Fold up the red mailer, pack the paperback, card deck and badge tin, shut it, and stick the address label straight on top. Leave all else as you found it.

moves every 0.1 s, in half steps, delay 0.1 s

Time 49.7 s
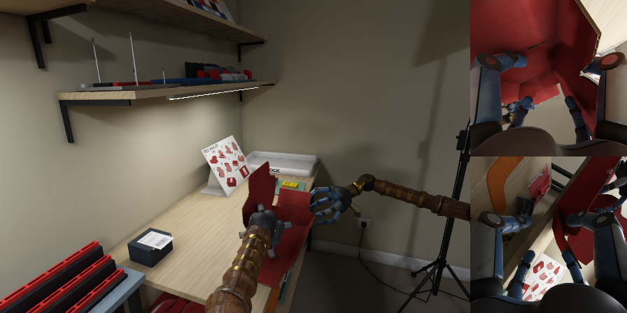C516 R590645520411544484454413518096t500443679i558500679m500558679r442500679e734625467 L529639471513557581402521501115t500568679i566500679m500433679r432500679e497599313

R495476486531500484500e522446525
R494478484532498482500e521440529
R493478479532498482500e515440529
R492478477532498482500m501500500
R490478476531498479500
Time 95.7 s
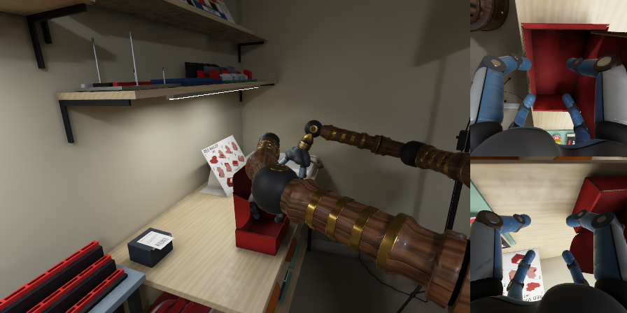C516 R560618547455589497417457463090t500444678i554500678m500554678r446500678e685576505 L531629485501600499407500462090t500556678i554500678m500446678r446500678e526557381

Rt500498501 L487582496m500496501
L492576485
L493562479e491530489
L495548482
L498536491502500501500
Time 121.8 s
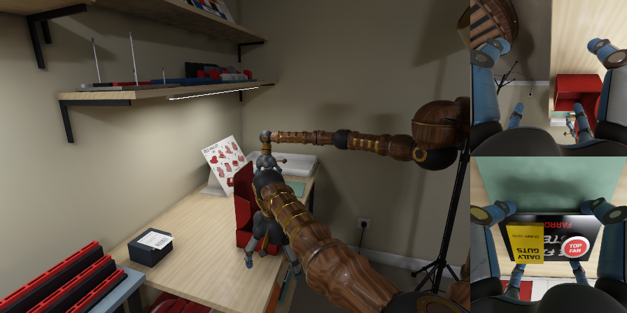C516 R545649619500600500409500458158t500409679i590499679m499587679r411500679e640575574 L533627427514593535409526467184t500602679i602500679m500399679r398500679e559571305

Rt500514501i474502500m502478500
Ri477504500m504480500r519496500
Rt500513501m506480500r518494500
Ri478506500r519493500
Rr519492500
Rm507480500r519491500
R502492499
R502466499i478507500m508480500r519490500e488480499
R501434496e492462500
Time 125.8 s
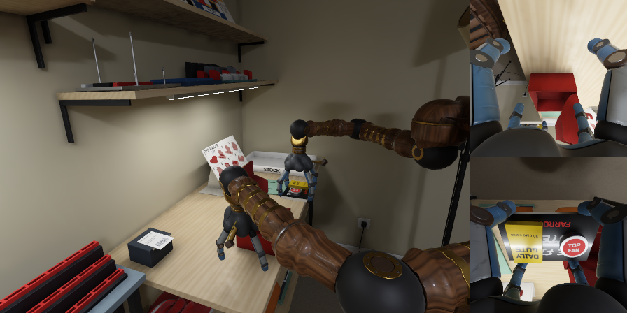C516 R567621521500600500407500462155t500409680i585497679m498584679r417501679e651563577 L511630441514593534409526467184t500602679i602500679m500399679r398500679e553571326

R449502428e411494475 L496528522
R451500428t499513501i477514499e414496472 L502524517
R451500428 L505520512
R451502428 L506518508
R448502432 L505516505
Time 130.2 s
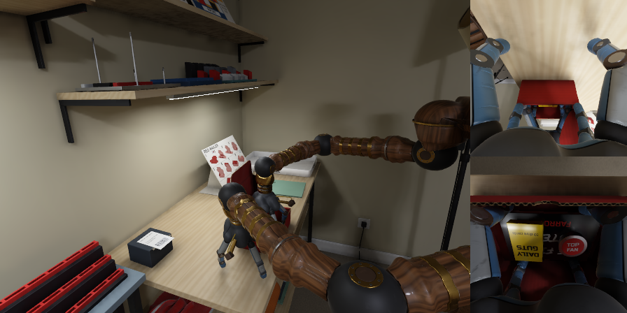C516 R529651491499600500407499462161t500405679i587498680m498586680r414501680e610577558 L510642447516591538410529468185t500602679i602500679m500398678r398501678e553579331

Rm501505499r496500499
R501488498m501505499 Lm504513503
R501470498501500498500i506500499 Lr506501502
R501444496m500505499
R503424497m499504499 Lm503513504
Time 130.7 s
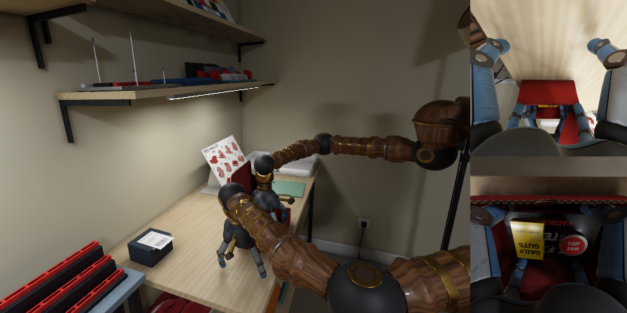C516 R529645491500600500407500463163t500406679i590499679m499589680r411500679e609574558 L510642447516591538410529468185t500602679i602500679m501398678r398501678e553579331

R505414497i504499499m498503499e498458501 Lr506501503
R504412499i501499499m499500499r501501500e494450498 Lm503514504
R502436499t500501500i497500500m500498500r500500501e496464499
R501472496t500502499i497501500m501498500 Lr507501502
R501494498t500503499i498502500r500499500
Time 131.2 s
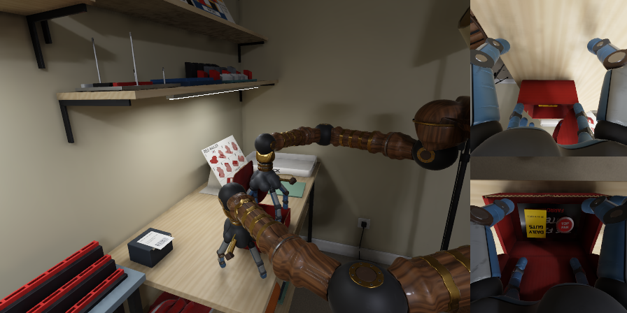C516 R530626491500600500407500462163t500407679i591498679m498590679r410501679e609564558 L510642447516591538410529468185t500602679i602500679m500398679r398500679e553579331

Rm501500500
Rt500502500m501500500
Rr499500500 Lr507500501
hold
R502500501
Lm503515503
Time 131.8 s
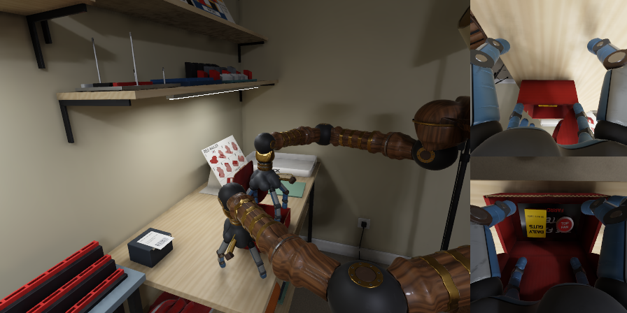C516 R530627491500600500407500462160t500410679i590500679m499590679r410500679e609564559 L510642447516591538410529468185t500602679i602500679m500398679r398500679e553579331

hold
hold
R501468498502500507500t500503500i496500500m501496500r503500500
R501438498505500514500t500509500i490500500m501491500r508500500
R502426499506500514500t500512500i487500500m500488500r511500500e509454505
R501428498506500514500i487500500m500488500r511500500
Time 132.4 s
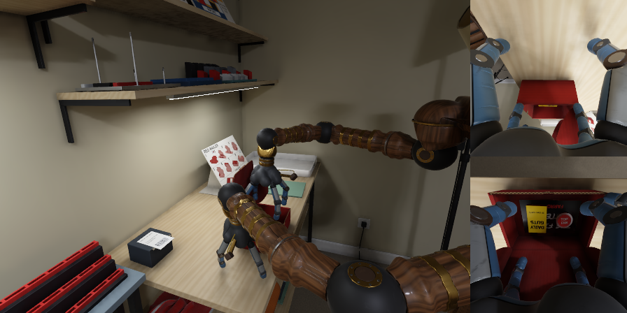C516 R530618492494600502407495462148t500416679i584500678m500584679r415500679e611558560 L510642447516591538410529468185t500602679i602500679m500398679r398500679e553579331

R499428498506500514500t500505500i487500500m500488500r512500500 Lm503515503
R500430500506500514500t500504500i487500500m500488500r512500500 Lr506500502
R500430500506500514500t500505500i488500500m500488500r512500500
R500430500506500514500t500507500i488500500m500488500r512500500e507458498
R498430499506500514500t500510500i488500500m500488500r512500500e507454496
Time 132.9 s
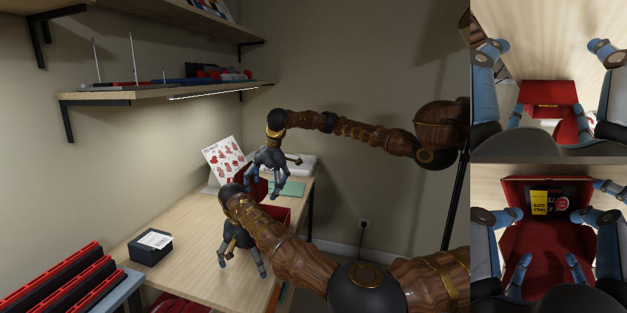C516 R529600492481598508409485462122t500425679i566500678m500567679r431500679e614549560 L510642447516591538410529468185t500602679i602500679m500398679r398500679e553579331

R499430498506500514500t500512500i488500500m500488500r512500500e507460496
R501430498506500514500t500512500i489500500m500488500r512500500e507464496 Lm502516504
R500430500506500514500t500512500i496500500m500495500r506500500e507466496
R493432502506500514500t500512500i496500500m500495500r506500500e506466493
R484436506506500514500t500501500r504500500e504468493 Lr507500503
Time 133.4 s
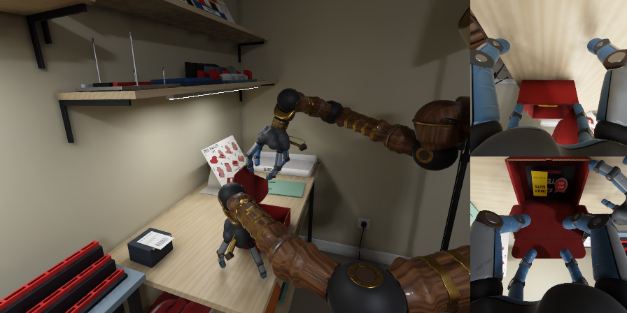C516 R528579493466593514412474460086t500445679i550500679m500550679r448500679e618535560 L510642447516591538410529468185t500602679i602500679m500398679r398500679e553579331

R468450512504500509500t500504498i488500497m500488497r512500497e494480490
R451468520502500507500t500504500i499500500m500499500r502500500e485492487
R442484523t500506499i496500499m500495499r506500498e477500485 Lr507500502
R439494525t500499501i505500501m500505501r496500501e473506484
R437500524t500499501i502500501m500502501r498500501e473508484
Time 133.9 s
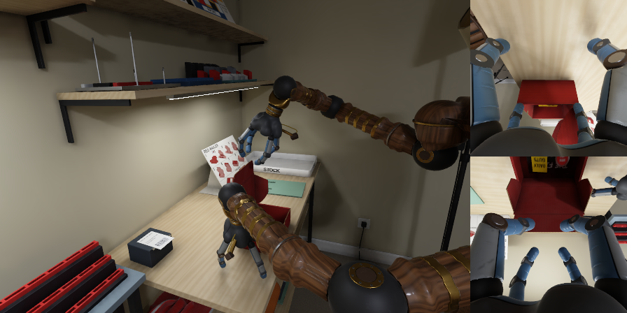C516 R515569498460590516414469460072t500452678i544500678m500544678r457500678e614532557 L510642447516591538410529468185t500602679i602500679m500398679r398500679e553579330

R437500524t500501501i504500501m500504501r496500501 Lm502516503r507500501
R439498525
R442502523
R452516518 Lm502517503
R465530513e480518490
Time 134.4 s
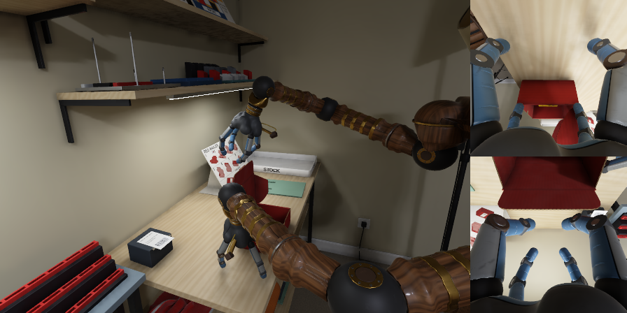C516 R498569505460590516414469460075t500452679i548500678m500547679r453500679e607535552 L510642447516591538410529468185t500602679i602500679m500398679r398500679e553579331

R484542506e492520500
R498544499
R505528497
hold
Lr507499502
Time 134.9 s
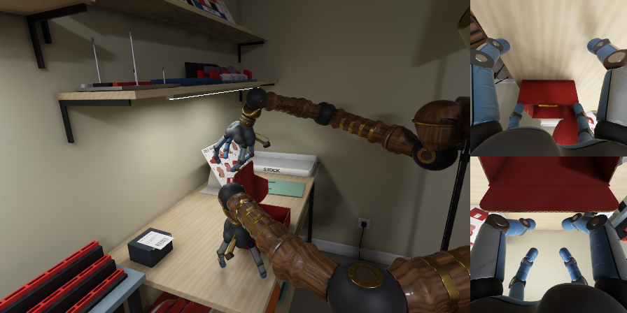C516 R495579507460590517414469460075t500453679i548500679m500548679r453500679e607539553 L510642447516591538410529468184t500602679i602500679m500398679r398500679e553579331

R501498496
hold
Lm502517504
R512498493
R533498484
R550498478
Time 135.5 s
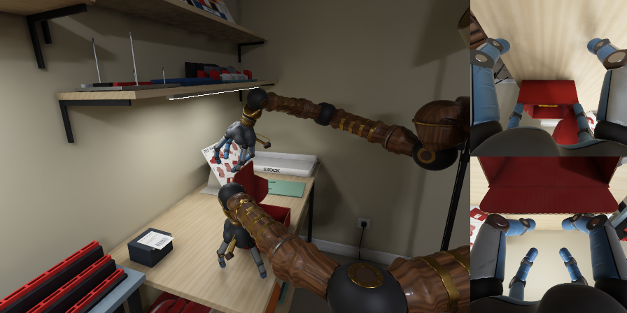C516 R497579506460590517414469460075t500453679i548500679m500548679r453500679e608539554 L510642447516591538410529468185t500602679i602500679m500398679r398500679e553579331

R554498478e518494511
R548496478503500505500
R543492481505500512500
R535490485509500519500i500500501
R528490487511500526500
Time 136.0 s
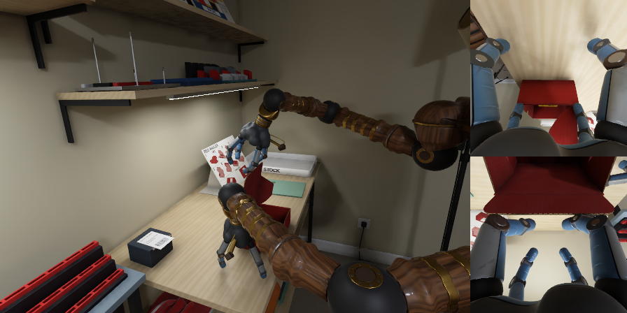C516 R510577501453586520416464459075t500453679i548500679m500548679r453500679e616537559 L510642447516591538410529468185t500602679i602500679m500398679r398500679e553579331

R522490487514500531500 Lm502518504
R519494491514500533500e523496513
R517496492514498533500
R512498493514498531500i502498500 Lr506499502
R510514494512500524500i503498500
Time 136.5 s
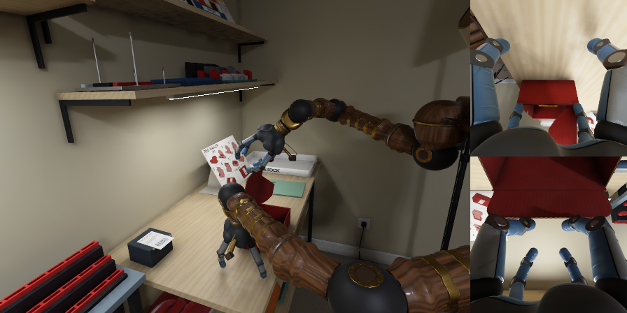C516 R514574499430565529431446453075t500453679i546502679m500548679r453500679e623537563 L510642447516591538410529468184t500602679i602500679m500398679r398500679e553579331

R505536495i504497500
R502558499i507495501e489530501 Lr507499502
R498572499501502496500t500496501i509494502e485532500
R498562499497502489500t500496501i510493503e486526498
R507544496492500477500i509494503e490510497
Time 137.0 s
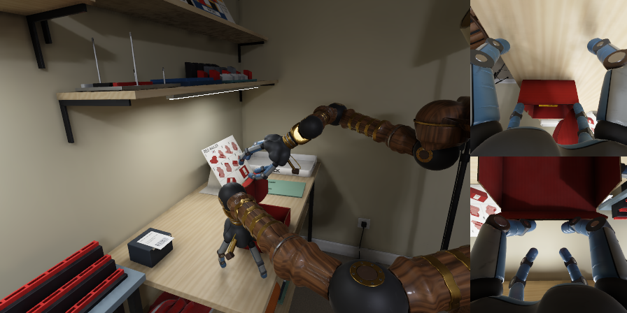C516 R516585498426561530433443452075t500453679i545501678m500548679r453500679e622544565 L510642447516591538410529468184t500602679i602500679m500398679r398499679e553579331

R516532494490500470500t500499500i507496502
R519526493488502468500i506497501
R519528491486500467500 Lr506500502
R517528492487500465500i505498501
R517528492487500465500e478504488
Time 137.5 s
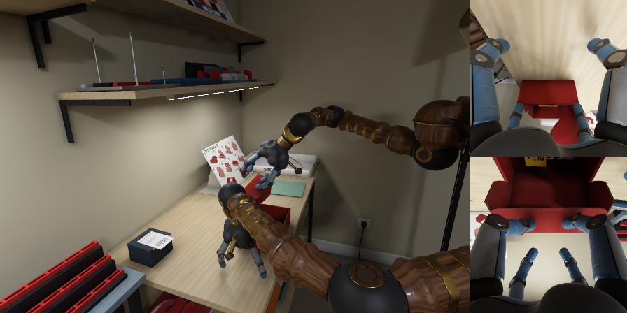C516 R521594496447582522419459457075t500453679i549498679m500548679r453500679e620545563 L510642447516591538410529468185t500602679i602500679m500398679r399499679e553579331

R519530491487500465500i503499501
R519532491487500465500i503500501 Lm502518503r506501502
R517536490486500467500
R520538489490500470500
R524542488492500475500i501501501 Lm503517503
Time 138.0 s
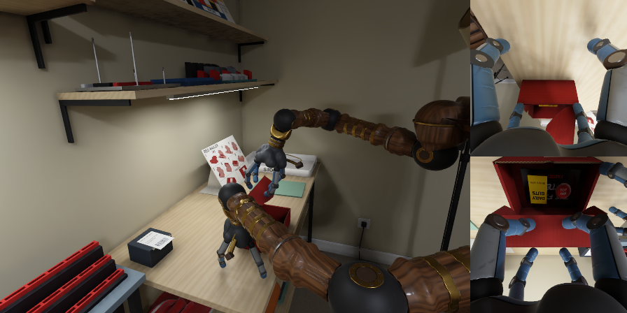C516 R527602493475596510410481461076t500452679i551498679m500548679r452500679e615549561 L511642447516591538410529468184t500602679i602500679m500398679r399500679e553579331

R528544487494500486500i500501501e492524498 Lr505500501
R531546486i499501501
R531546486504500507500i498502500
R531548486508500517500
R530548488511500522500i497503499
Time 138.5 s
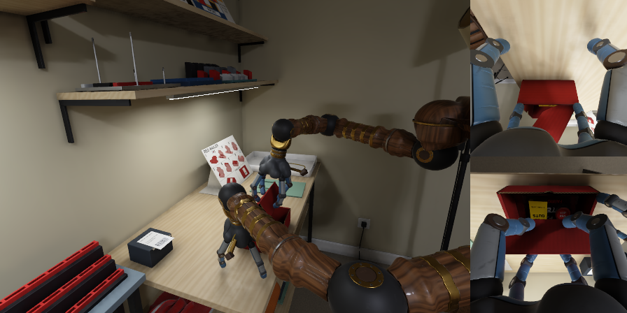C516 R535614490479597509409484462078t500451679i552498680m499549679r451501679e617555563 L511642447516591538410529468184t500602679i602500679m500398679r399500679e553579331

R528548489511500528500t500501500i496503499m502498500r501498500e520516512
R524546490512500530500i495503498e516520511
R521546491514500531500t500502500i495503498e507526506
R515536492510500524500i494503498m502497500r502497500e503522505
R507518496505500512500t500502500
